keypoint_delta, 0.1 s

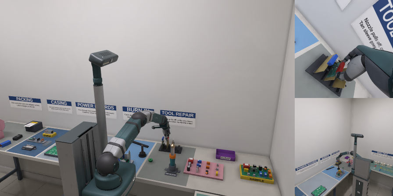R 145 866 1673, 15 99 -5, 29 0 96, 22, tips 15 20 124, 15 71 125, 6 44 73. Base. Camera 969, -1 29 96, 100 3 0

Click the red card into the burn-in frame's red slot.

R500489500505500516496500486t501519496i502482495m500500497 B500500500
